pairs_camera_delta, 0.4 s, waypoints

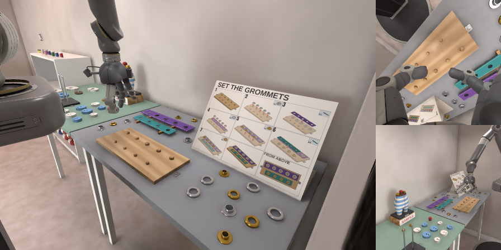R -268 -62 772, -1 91 41, -1 -41 91, 41, tips 0 -33 158, 30 125 157, 0 31 160, -30 125 157. Camera 435, 1 -91 -41

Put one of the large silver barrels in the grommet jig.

position x=-94 y=+10 z=+113 rotation rx=+0.1 ry=+9.4 rz=+4.6 grip=+1 thumb thumb_x=+0 thumb_y=+0 thumb_z=+1 index index_x=+0 index_y=+0 index_z=+0 middle middle_x=+0 middle_y=+0 middle_z=+0 ring ring_x=+0 ring_y=+0 ring_z=+0
